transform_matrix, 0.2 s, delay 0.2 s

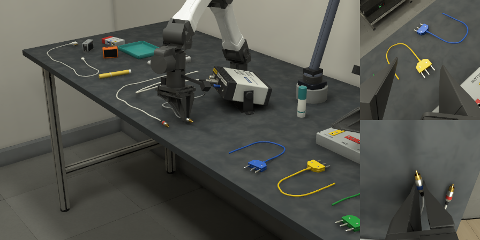R 438 -89 819, 11 8 -99, 96 24 13, 11. L 292 361 916, 74 -42 -53, -65 -64 -40, 75. Camera 1372 1274 1544, -51 -76 -40, -82 57 -3
right matrix: -0.248 0.962 0.112 0.438 0.967 0.239 0.082 -0.089 0.052 0.128 -0.990 0.819; gripper: 0.011
left matrix: 0.171 -0.651 0.740 0.292 -0.642 -0.643 -0.417 0.361 0.747 -0.404 -0.528 0.916; gripper: 0.075

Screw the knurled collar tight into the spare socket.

right matrix: -0.157 0.978 0.140 0.445 0.985 0.146 0.086 -0.084 0.064 0.152 -0.986 0.816; gripper: 0.001
left matrix: 0.171 -0.651 0.740 0.292 -0.642 -0.643 -0.418 0.361 0.747 -0.404 -0.528 0.916
